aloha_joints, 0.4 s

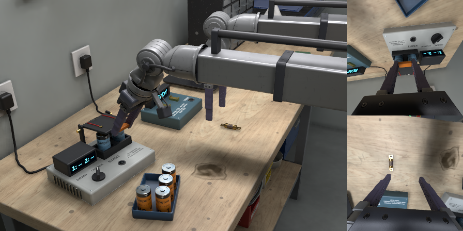R joints -10 109 122 0 -90 10, 672 -64 87, 0 0 -100, 0 100 0, 80. L joints 3 114 130 7 -60 -15, 815 182 121, 51 -9 -86, 17 99 0, 36. Torso joints 736. Camera 286 840 597, 44 -76 -47, -87 -49 -3
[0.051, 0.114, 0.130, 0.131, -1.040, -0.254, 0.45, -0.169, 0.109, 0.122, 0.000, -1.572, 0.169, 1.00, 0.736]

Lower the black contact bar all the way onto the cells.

[0.048, 0.119, 0.134, 0.117, -1.085, -0.244, 0.37, -0.169, 0.109, 0.122, 0.000, -1.572, 0.169, 1.00, 0.736]
